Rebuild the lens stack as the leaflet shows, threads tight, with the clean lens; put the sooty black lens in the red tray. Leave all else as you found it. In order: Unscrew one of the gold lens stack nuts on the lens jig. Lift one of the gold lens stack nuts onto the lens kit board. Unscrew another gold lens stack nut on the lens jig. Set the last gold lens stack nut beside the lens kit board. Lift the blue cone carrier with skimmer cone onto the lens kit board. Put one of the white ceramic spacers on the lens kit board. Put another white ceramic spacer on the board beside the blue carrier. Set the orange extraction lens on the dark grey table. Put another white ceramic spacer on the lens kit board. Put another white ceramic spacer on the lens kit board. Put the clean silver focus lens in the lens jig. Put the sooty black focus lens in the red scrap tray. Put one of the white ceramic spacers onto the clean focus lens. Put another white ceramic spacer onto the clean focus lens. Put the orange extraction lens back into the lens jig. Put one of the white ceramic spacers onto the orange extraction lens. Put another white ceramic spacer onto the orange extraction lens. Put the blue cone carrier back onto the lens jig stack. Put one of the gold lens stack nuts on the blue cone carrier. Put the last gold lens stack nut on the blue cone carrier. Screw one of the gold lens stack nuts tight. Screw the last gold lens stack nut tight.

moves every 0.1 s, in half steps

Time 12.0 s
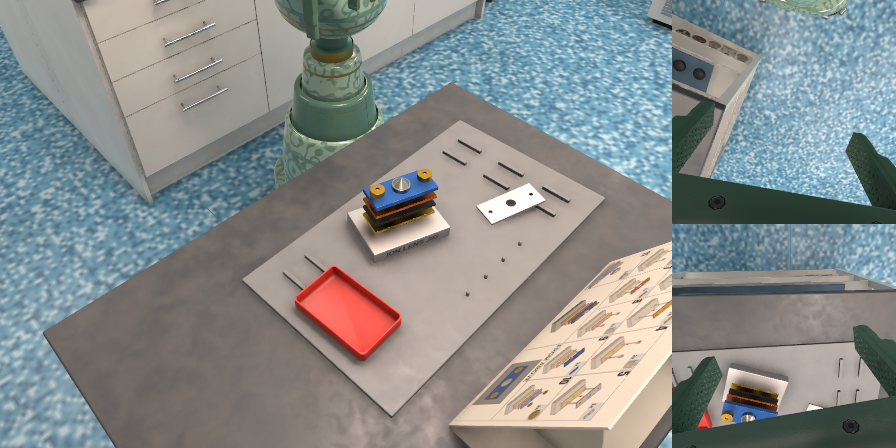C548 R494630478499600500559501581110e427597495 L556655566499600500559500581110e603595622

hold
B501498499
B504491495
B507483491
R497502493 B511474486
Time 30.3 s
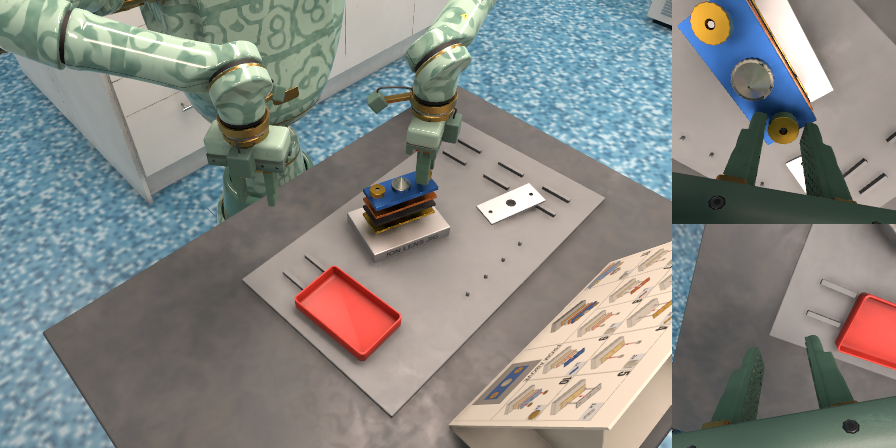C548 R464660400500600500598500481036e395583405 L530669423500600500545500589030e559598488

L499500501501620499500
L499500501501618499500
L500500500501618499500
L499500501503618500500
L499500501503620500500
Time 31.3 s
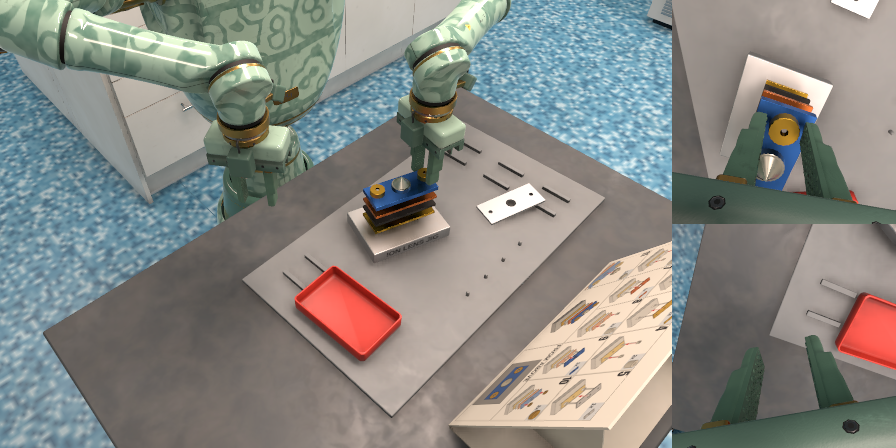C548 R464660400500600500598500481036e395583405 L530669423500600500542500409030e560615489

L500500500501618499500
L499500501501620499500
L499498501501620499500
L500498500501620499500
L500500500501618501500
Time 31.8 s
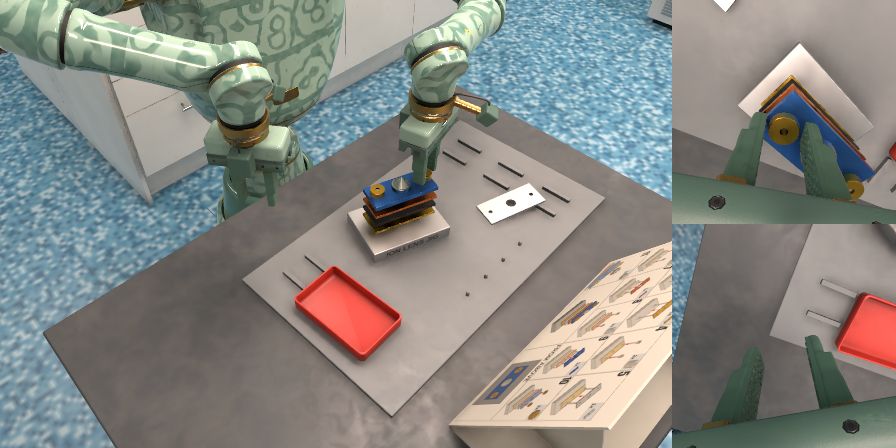C548 R464660400500600500598500481036e395583405 L530669423500600500436500423030e558622489

L499500501501618501500e489534500
L499500501501618499500
L499500501501618499500
L500498500500620500500
L500500500500620500500
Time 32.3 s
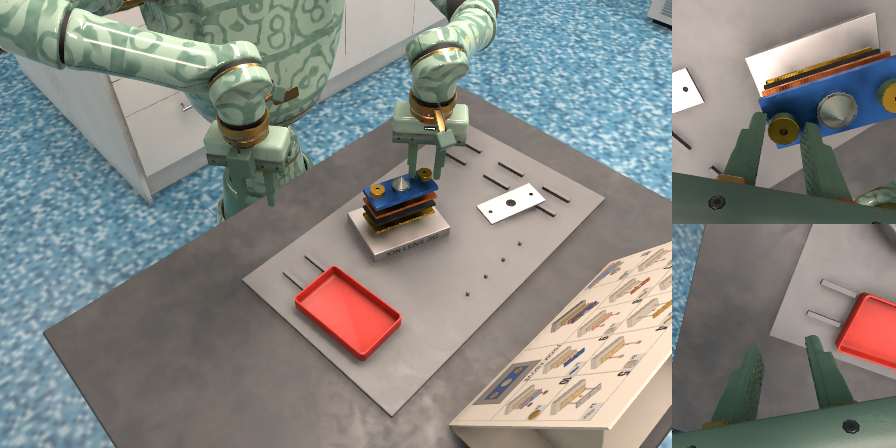C548 R464660400500600500598500481036e395583405 L530669423500600500403500523030e555630489

L500500500501602499490
L499498501500520500500e494508500
L499498501499430501500
L500500503499388499500
L500500503500380500500
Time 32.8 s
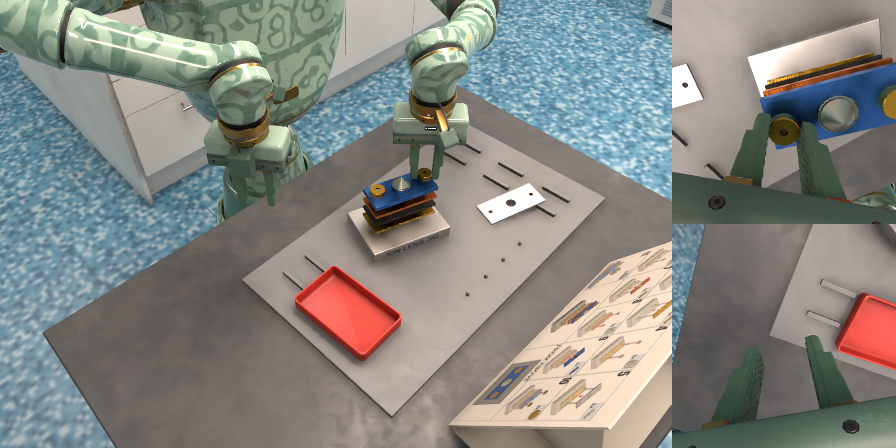C548 R464660400500600500598500481036e395583405 L530669423501600500400501497024e555630489

L500500503499380501495
L499498501499380501500
L499498501500380500500e508476500
L499498501500382500500
L499498501497382500500
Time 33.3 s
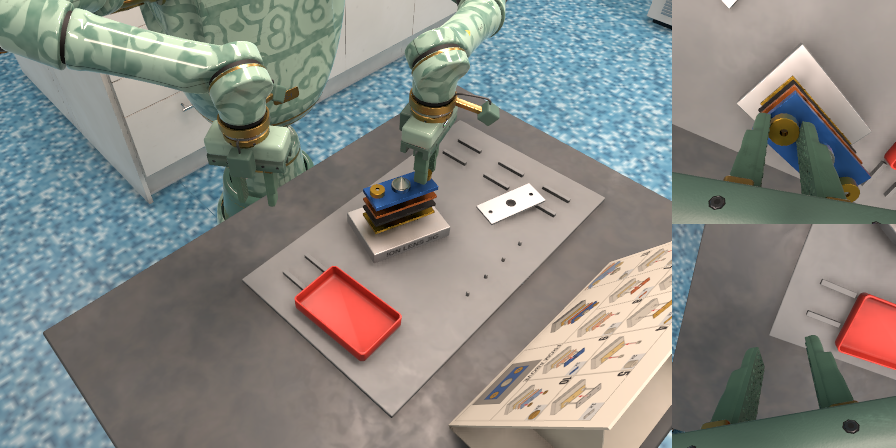C548 R464660400500600500598500481036e395583405 L530669423500600500460500408024e558622489

L499498501497380500500
L499498501499382501500
L499498501499380501500
L499498501499380501500
L499498501500382500500
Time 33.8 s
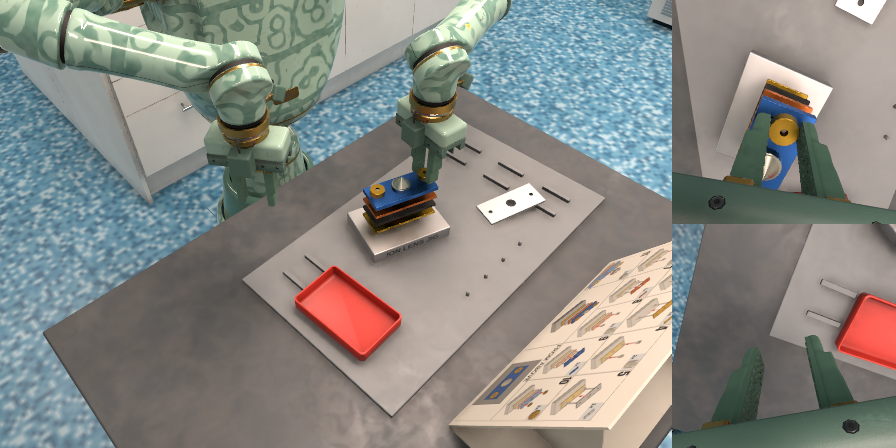C548 R464660400500600500598500481036e395583405 L530669423500600500565500424024e560614489

L499498501500382500500
L499498501497380500500
L500498500497380500500
L500498500499382501500
L500498500500380500500
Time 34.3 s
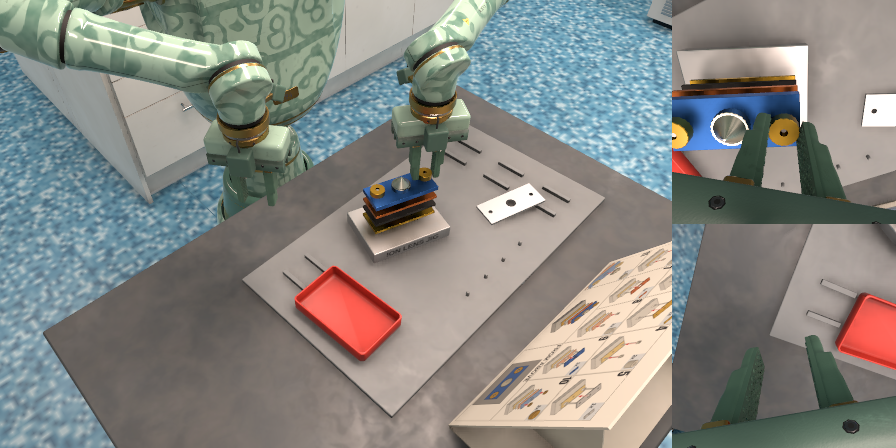C548 R464660400500600500598500481036e395583405 L530669423500600500597500526024e560606488

L500498500500380500500
L500498500497380500500
L500498500497380500500
L500498500497382500500
L500498500497390500500
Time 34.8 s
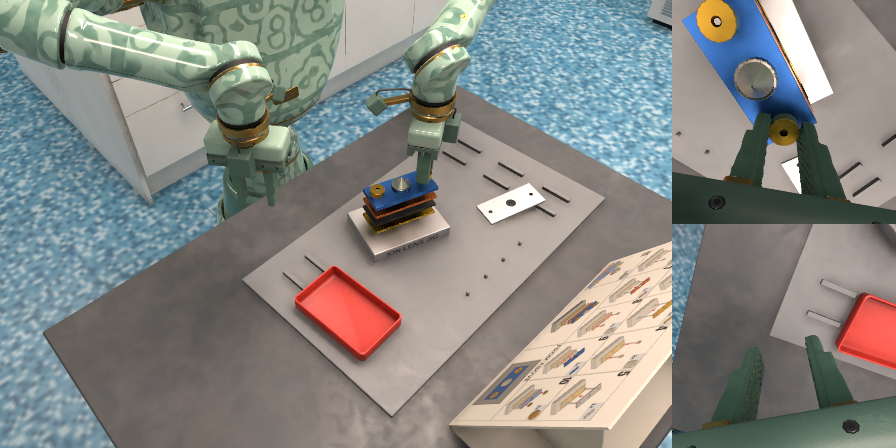C548 R464660400500600500598500481036e395583405 L530669423500600500519500598024e558598487

L500498500499432499500
L500498500500474500500
hold
hold
L501498501500550500510
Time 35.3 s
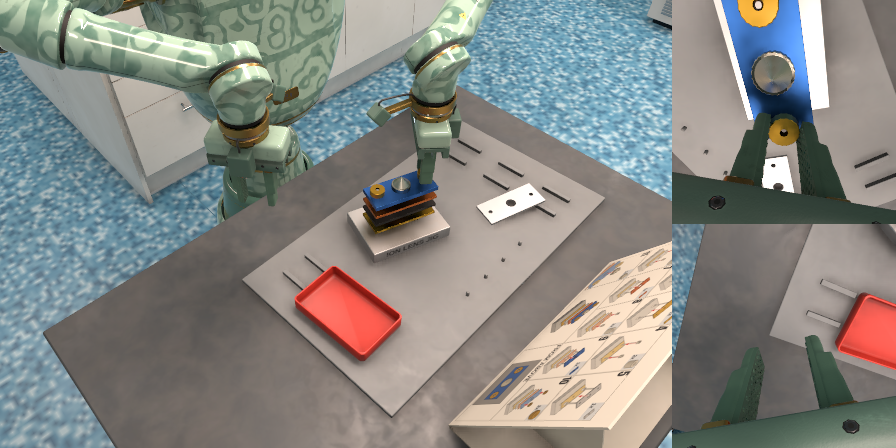C548 R464660400500600500598500481036e395583405 L530669423500600500503500600026e557595487

L501498501500600500506
L499500501501618499500
L499500501501620499500
L499500501503620500500
L500500500503618500500
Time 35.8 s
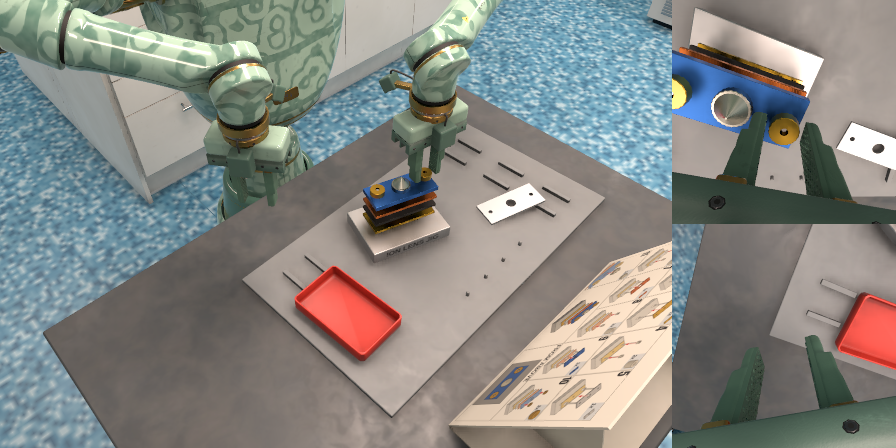C548 R464660400500600500598500481036e395583405 L530669423500600500591500542030e560603488

L500500500501620499500
L499500501500618500500
L499500501500618500500
L500500503501618499500
L501500501501618499500
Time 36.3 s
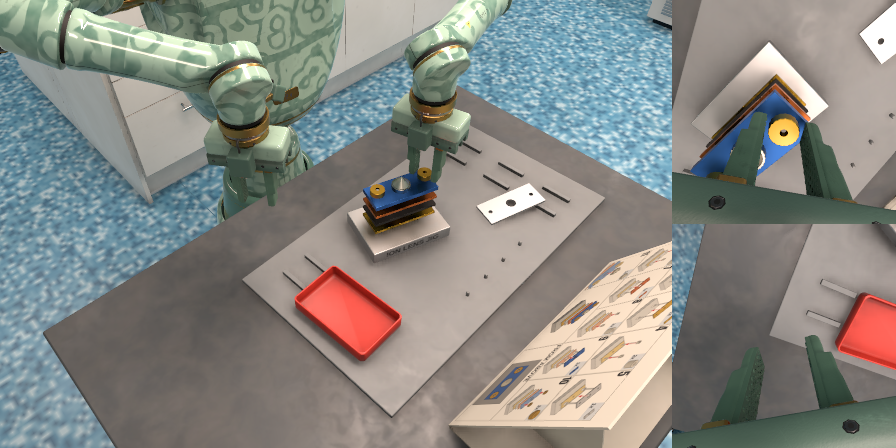C548 R464660400500600500598500481036e395583405 L530669423500600500584500446030e560612489

L500500500501620499500
L499500501501620499500
L499500501501618499500
L499500501501618499500
L500500500501620499500
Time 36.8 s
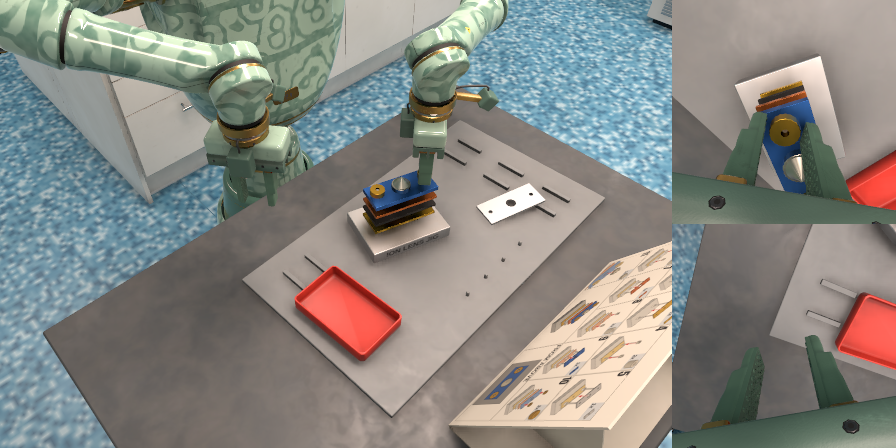C548 R464660400500600500598500481036e395583405 L530669423500600500476500403030e559619489

L499498499501618499500
L499498501503618500500e489534500
L499500501503618500500
L499500501500618500500
L500500500500618500500
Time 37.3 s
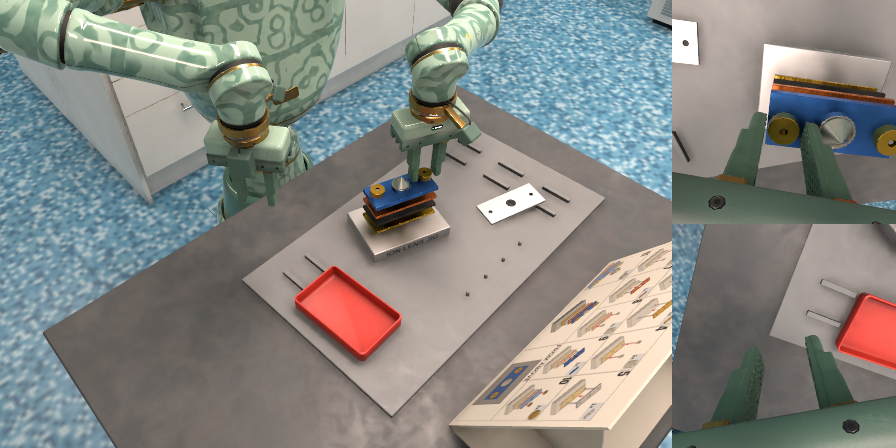C548 R464660400500600500598500481036e395583405 L530669423500600500405500468030e557627489

L500500500501620499500
L499500501501620499500
L499498501500604500490
L500498500500520500500
L501500501500430500500e506488500
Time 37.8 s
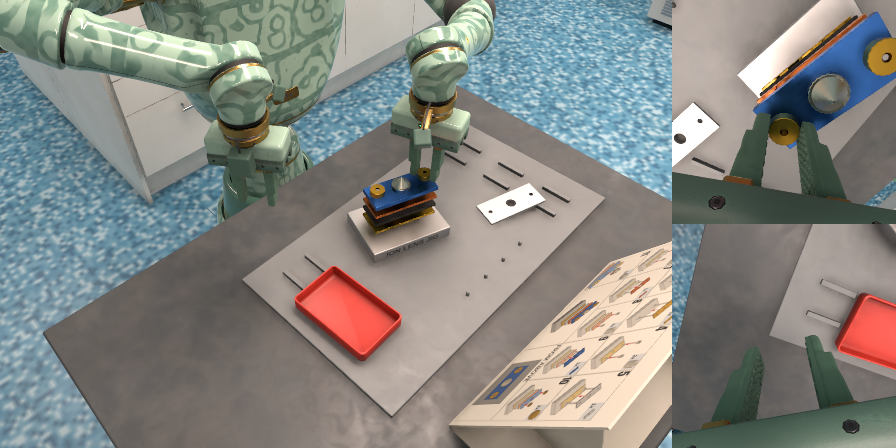C548 R464660400500600500598500481036e395583405 L530669423500600500412500548024e554632489

L499500501500386500500
L499500501499380501500
L499500501497382500495
L499500501500380500500
L499500501500380500500
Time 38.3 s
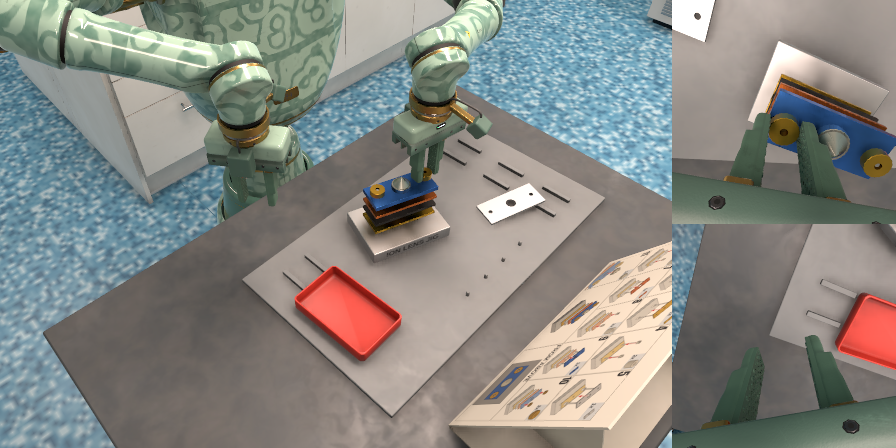C548 R464660400500600500598500481036e395583405 L530669423500600500424500434024e558625489

L499500501499380501500
L499500501499382501500e507480501
L499500501500382500500
L499500501500380500500
L499500501497380500500
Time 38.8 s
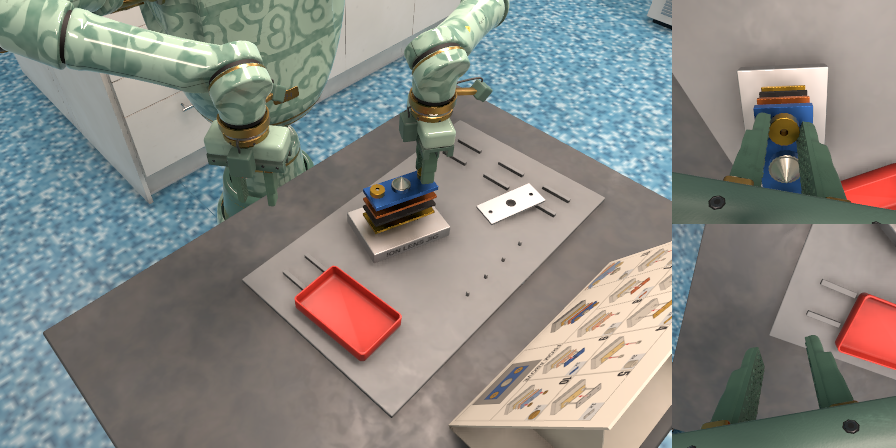C548 R464660400500600500598500481036e395583405 L530669423500600500527500404024e559617489

L499500501497380500500
L500500500499382501500
L499500501499380501500
L500500503499380501500
L500498503499382501500
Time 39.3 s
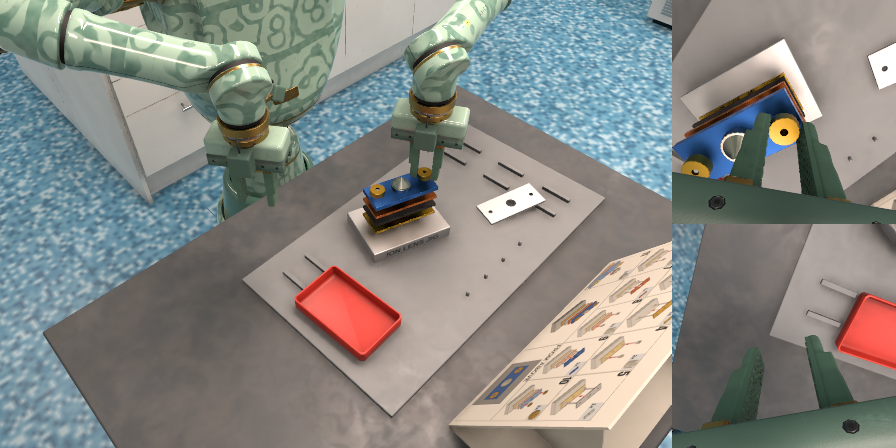C548 R464660400500600500598500481036e395583405 L530669423500600499596500471024e560609489

L500498503500380500500
L499498501500380500500
L499498501500380500500
L499498501499382501500
L499498501497382500500
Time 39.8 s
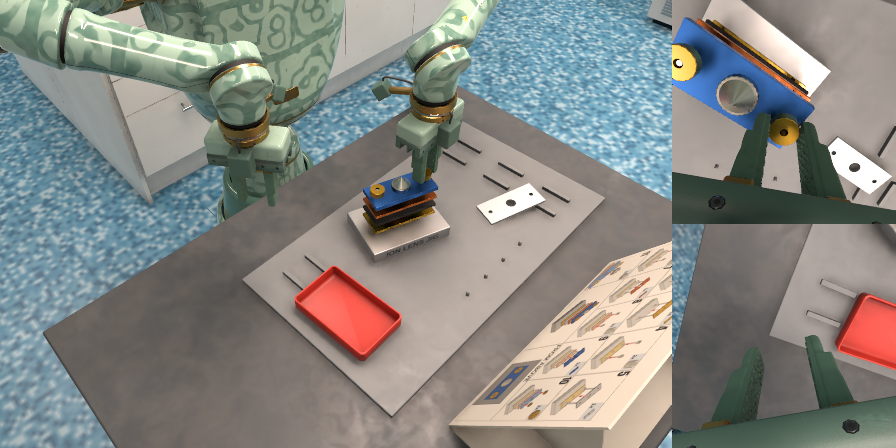C548 R464660400500600500598500481036e395583405 L530669423500600500559500581024e559601488

L499498501499380499500
L499498501500388500500
L499498501499432501500
L499498501500476500500
L500498500500496500500
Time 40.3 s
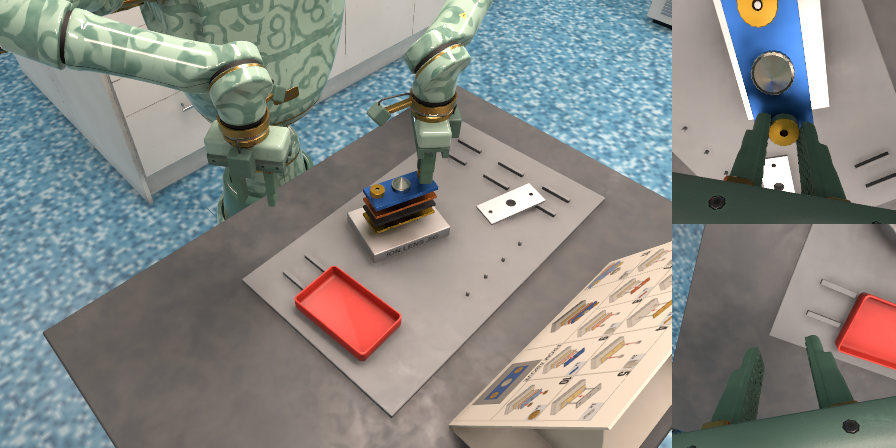C548 R464660400500600500598500481036e395583405 L530669423500600500498500600024e558595487

hold
L500498500500508500510
L500498500500550500506
L499498501500596500500
L500500503501616499500
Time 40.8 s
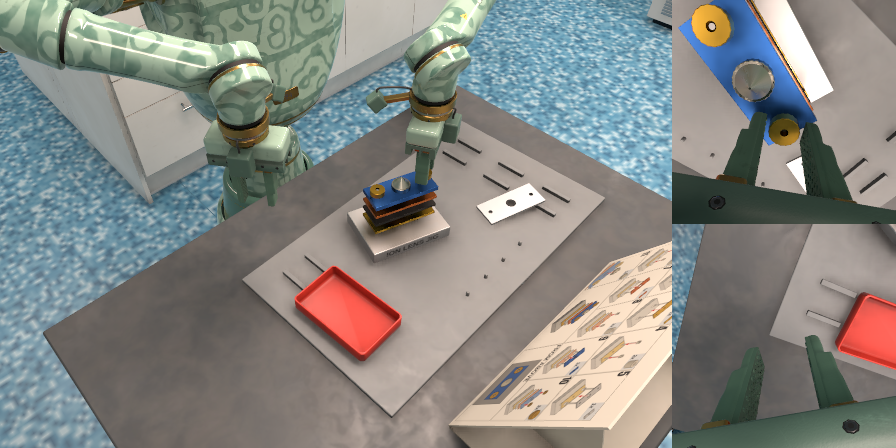C548 R464660400500600500598500481036e395583405 L530669423500600500545500590030e559598488

L501500501501618499500
L500500500500618500500
L500500500500618500500
L499500501501620499500
L499500501501618499500
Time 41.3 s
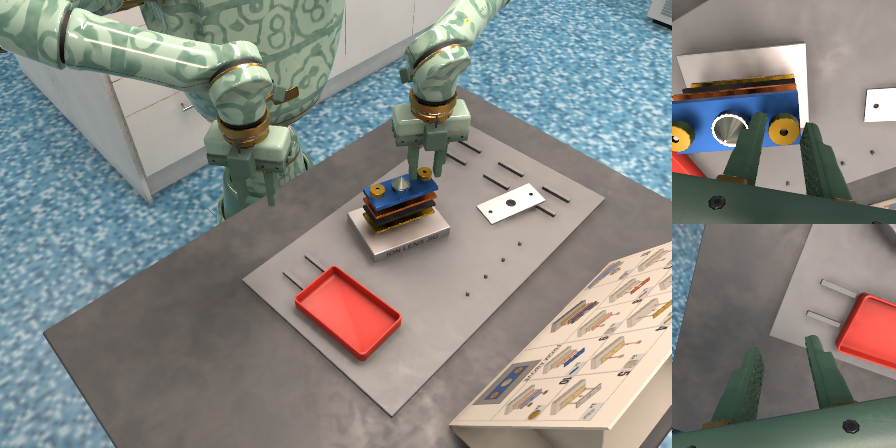C548 R464660400500600500598500481036e395583405 L530669423500600499600500499030e560607489

L499500501501620499500
L501500501501620499500
L501500501501618499500
L499500501501618499500
L497500500501618499500
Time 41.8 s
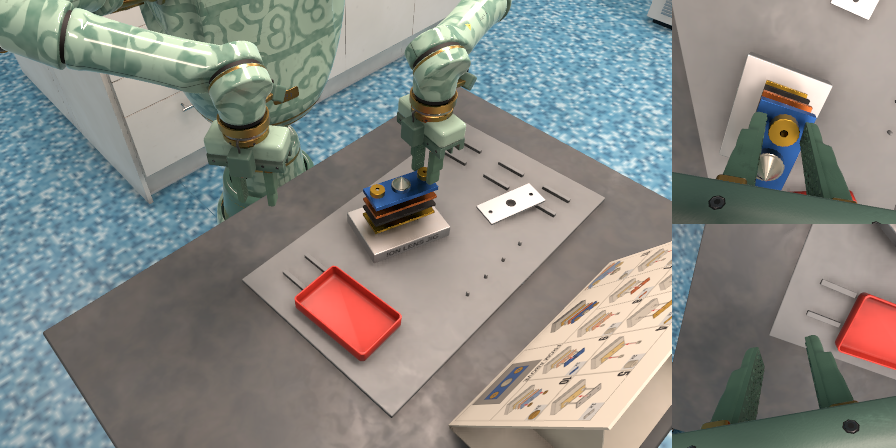C548 R464660400500600500598500481036e395583405 L530669423500600500542500409030e560615489

L499500501501620499500
L499500501501618499500
L500500500501620499500
L500498500501618499500
L499498501503620500500e490532499
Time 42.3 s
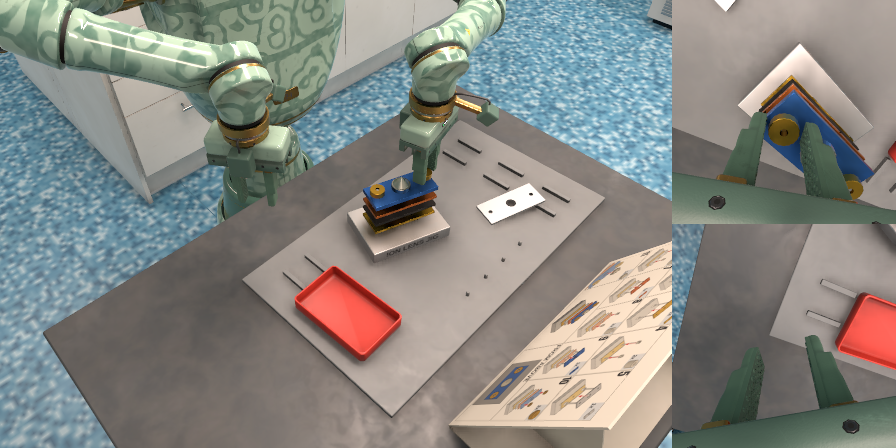C548 R464660400500600500598500481036e395583405 L530669423500600500446500416030e558622489

L499500501503620500500
L500500500500618500500
L500500500500618500500
L499500501501618499500
L499500501501620499500
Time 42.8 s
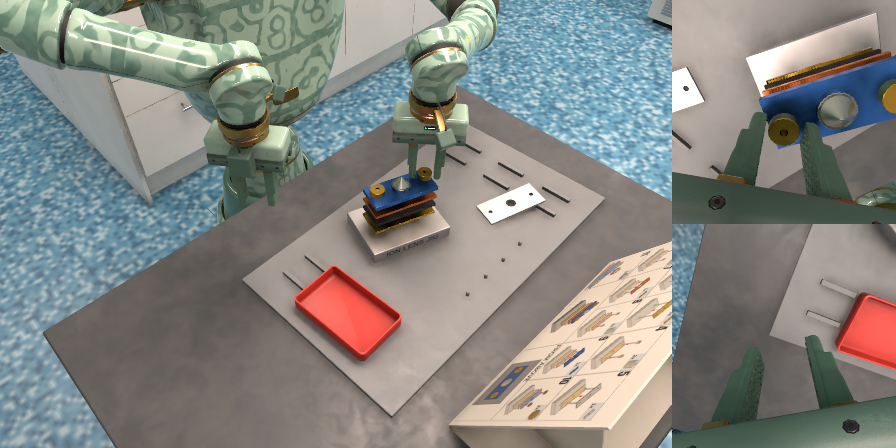C548 R464660400500600500598500481036e395583405 L530669423500600500403500523030e555630489

L500498500500604500490e484528499
L500500500500520500500
L499500501500430500500
L500500503500388500500
L500500503497380500496
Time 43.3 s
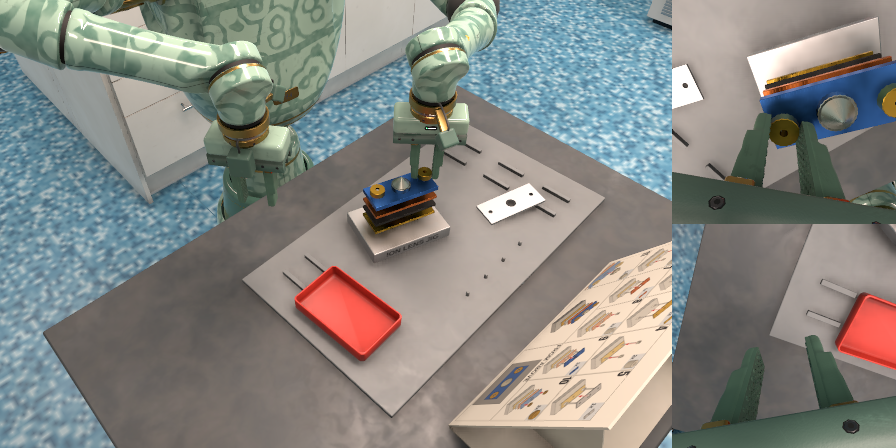C548 R464660400500600500598500481036e395583405 L530669423500600500400500497023e555629489

L500500503497378500500
L499500501499380501500e508476500
L499500501500380500500
L499500501499380501500
L499500501499380501500
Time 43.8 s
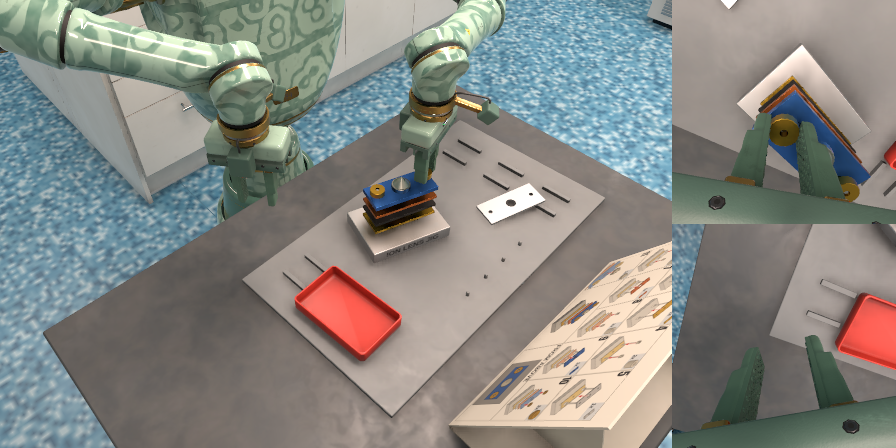C548 R464660400500600500598500481036e395583405 L530669423500600500450500414023e558622489

L499498501499380501500
L499498501499382501500
L499498501497382500500
L499498501497380500500
L499498501499380501500
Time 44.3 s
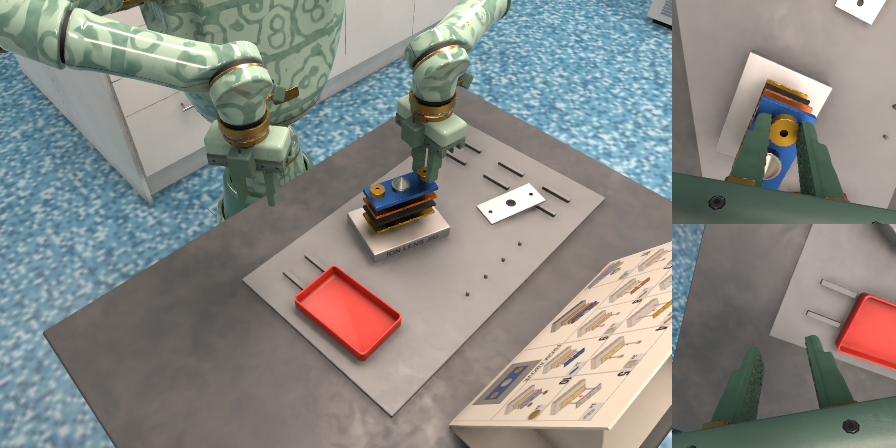C548 R464660400500600500598500481036e395583405 L530669423500600500566500425023e560614489

L499498501500382500500
L499498501500382500500
L500498500497380500500
L500498500497382500500
L500498500499382501500
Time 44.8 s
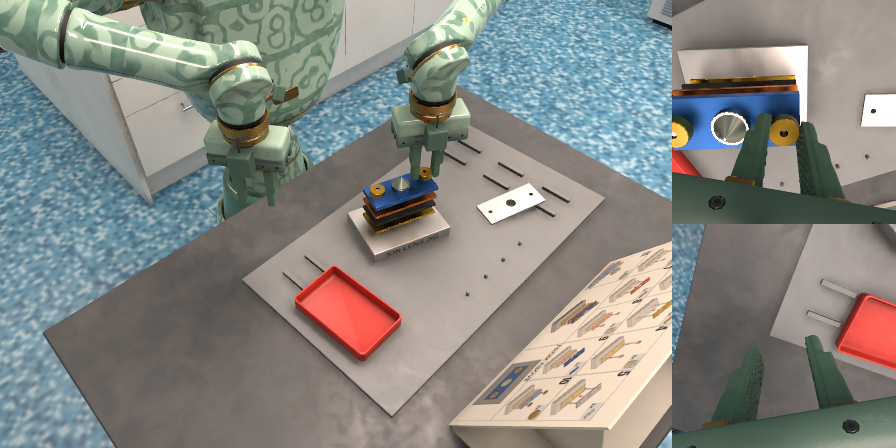C548 R464660400500600500598500481036e395583405 L530669423500600500599500515023e560606488

L500498500499382501500
L499498501497380500500
L499498501499382499500
L500494500499380501500
L500492500499388501500
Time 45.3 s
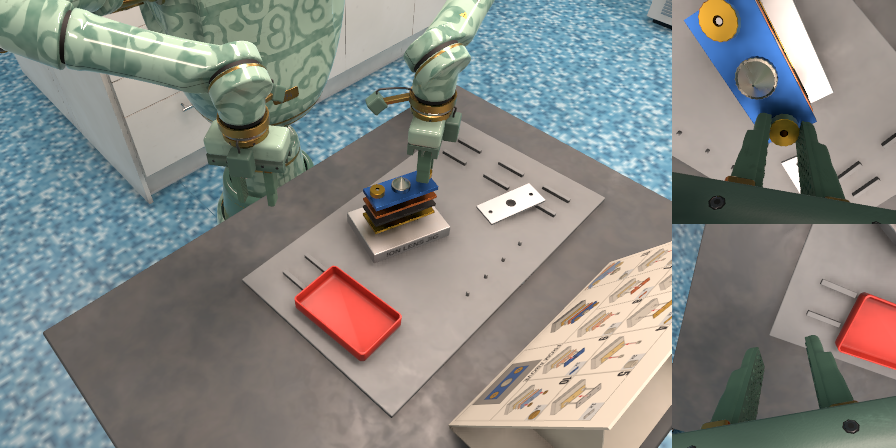C548 R464660400500600500598500481036e395583405 L530668423500600500518500598023e558597488

L499492501500432500500
L500496503499476499500
hold
hold
L500478500
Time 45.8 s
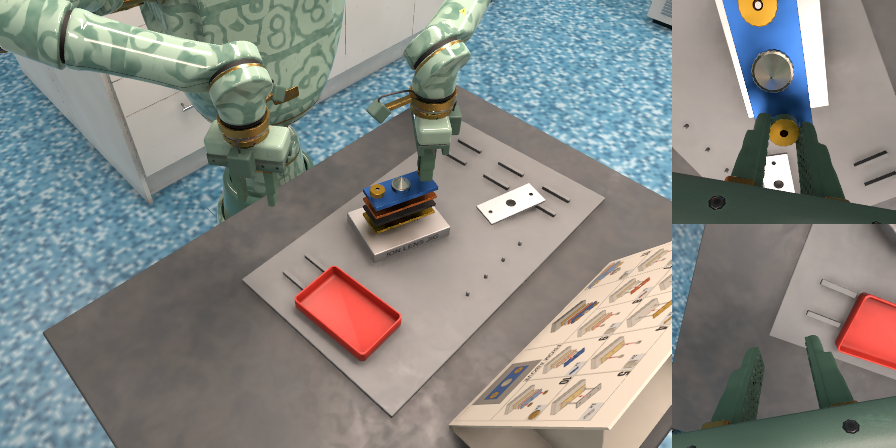C548 R464660400500600500598500481036e395583405 L530668423501600500498500600023e558594488

R504498501500502500500 L503460503500504500500
R527500509500508500500 L527470515500514500500
R557502519500514500500 L554496530501526501500
R585502524500522500500 L571512539501534501500
R599502527500526500500 L573520540501536499500
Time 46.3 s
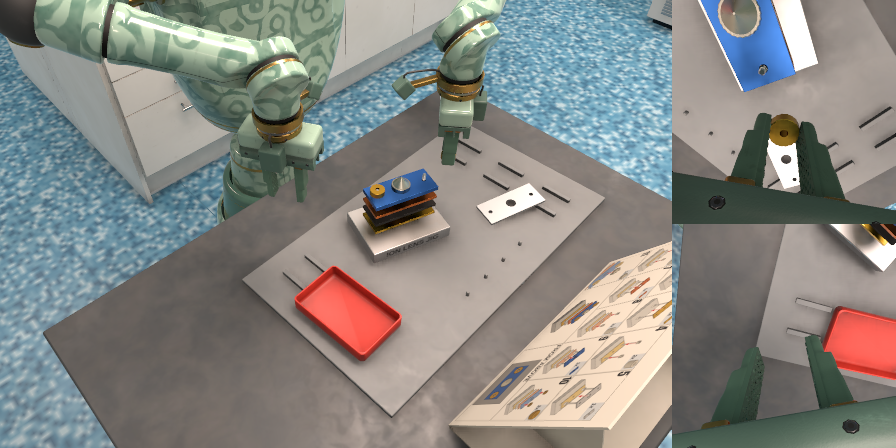C548 R475660403499600500596501471036e407581405 L540664428500600500515500599023e564593495

R602504530501526499500 L570524540501536499500
R601504531500528497500 L568526539500536500500
R602504530499528499500 L570526540500536500500
R599506530499526499500 L570526540501534499500
R582508524500522497500 L568528539501534499500
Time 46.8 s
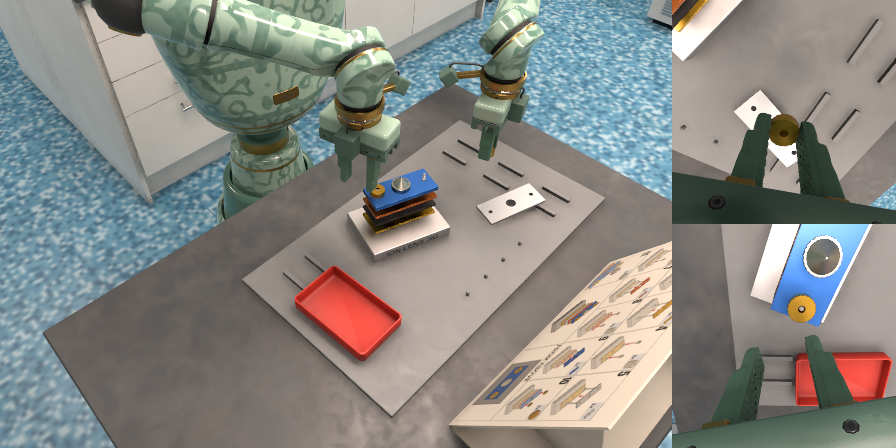C548 R503662411499600500585501448036e435582411 L559671438500600499547500588023e574601508

R560510516500516497500 L568530539501536499500
R531504508500510497500 L567530537501536499500
R510500504 L568530536500536500500
L567530537500536500500
L567532537501536499500
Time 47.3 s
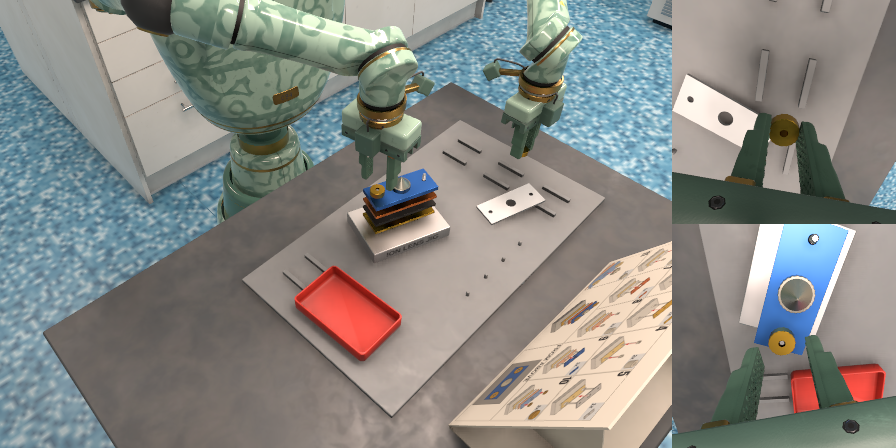C548 R511663413501600500581500441036e442584414 L580680449500600500576500565023e580609519

L566536536501534499500
L563538536500534500500
L548534528500528500500
L533528518500522500500
L514514508
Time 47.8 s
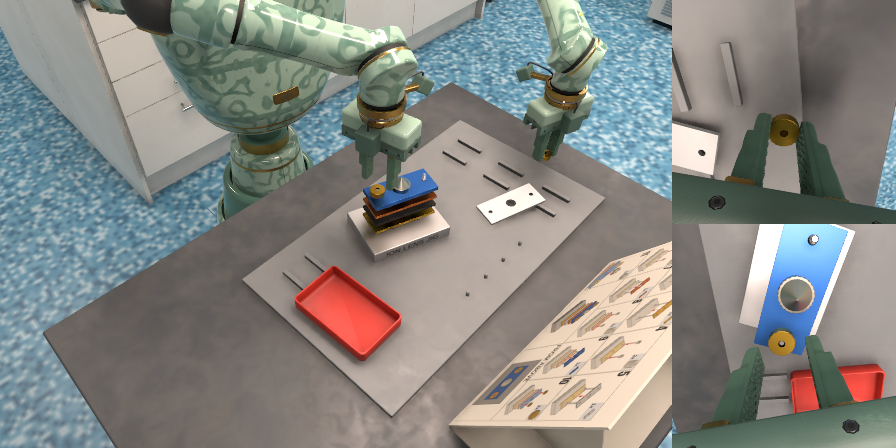C548 R511663413501600500581499441036e442584414 L593690456500600500590500543023e581615525

L503504503
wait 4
L497496500
hold
hold
hold
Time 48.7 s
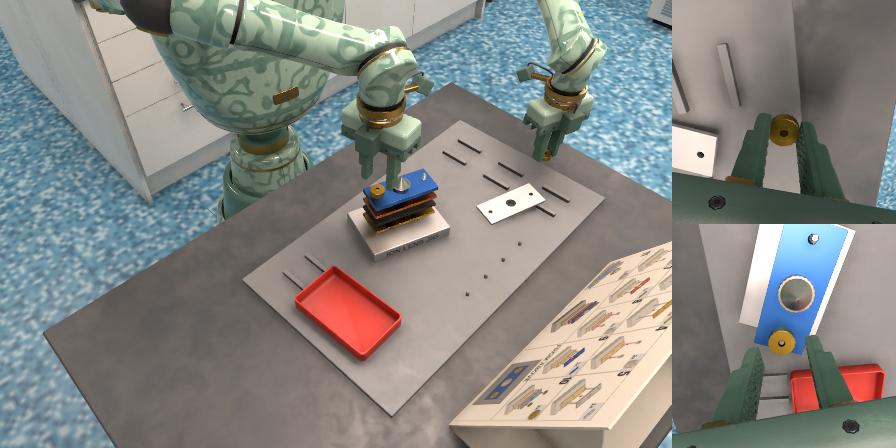C548 R511663413501600500581500441036e442584414 L593689456500600500590500543023e581616525

R499510501499510501496 L500522500500502500500
R497522500500522503500 L501542499
R497524500501524501500 L500536500
R497520500500522500500 L500514500
R497514503 L499502501
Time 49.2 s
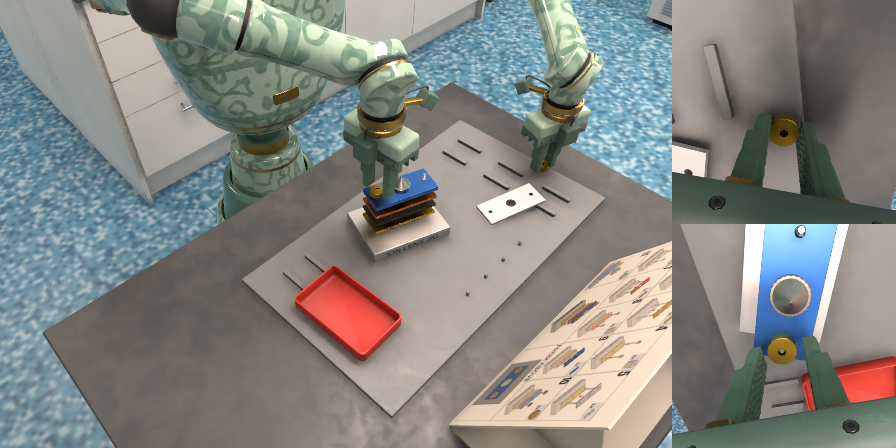C548 R511667413500600500572501430032e444585415 L593696455500600500591500542023e580619524

R497508503500504500482 L499500501499500499511
hold
hold
hold
R500502500500492500500
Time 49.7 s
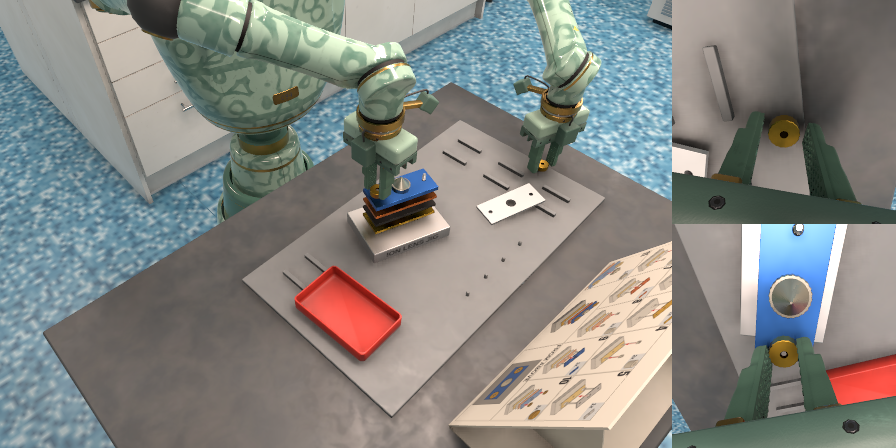C548 R510669413500600500569500427023e444586415 L593696456500600499591500542034e580619524

R500502500500450500500
R500502500499406499500e490524487 L500496500
R500502500499384499500 L500478500
R500502500500380500500 L497458500500504500500
R500502500501378499500 L486452495501524501500
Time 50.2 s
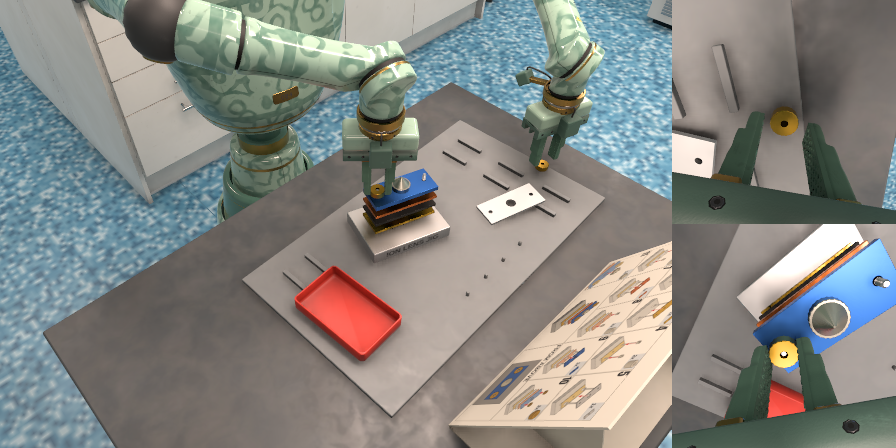C548 R510669413499600499599501510022e442592412 L593690455500600499592500539034e581617525

R500502500501378499500 L474454489501548501530
R500502500501378499500 L466458486501562499500
R500502500501380499500 L462458485501564499500
R500500500500378497500 L457458484501564501500
R500500500500378497500e494528494 L456460482501564501500
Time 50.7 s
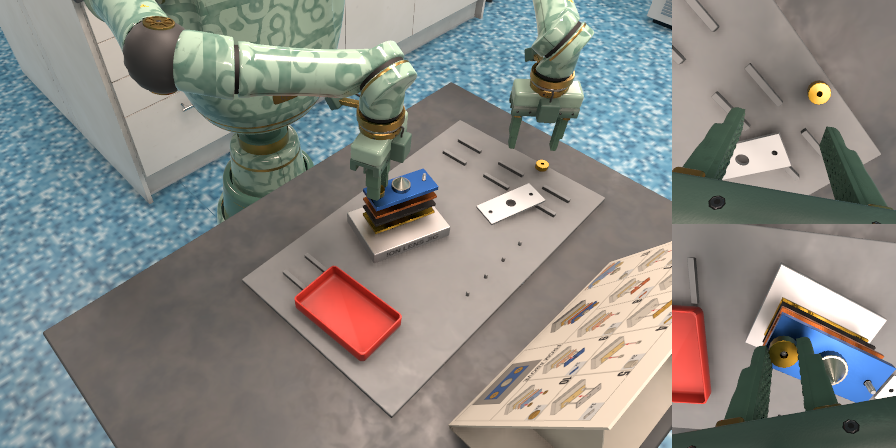C548 R510669413500600500533500594022e439602409 L583679451500600500598500482064e581613524

R500500500500380500500 L457462484500566500500
R500500500500380500500 L457462484500564500500
R500500500500380497500 L456462482501564501500
R500500500500380497500 L456464482503564500500
R500500500500380500500 L454464481500564500500
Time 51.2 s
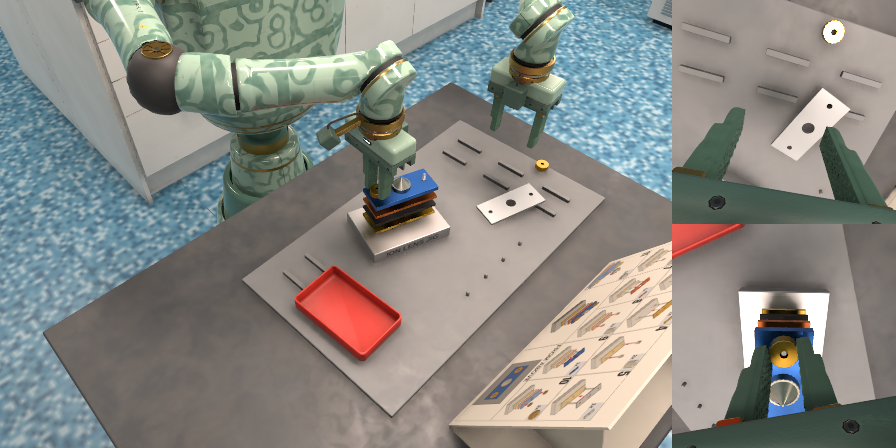C548 R510669413500600500429500571022e438610408 L571669447501600500570500429064e580611519

R500500500500380500500 L456466482500562500500
R500500500499380499500 L463474486500552500500
R500500500500382497500 L473484491500536500500
R500500500500382497500 L484494496500518500500
R500500500500380497500 L494498500500506500500
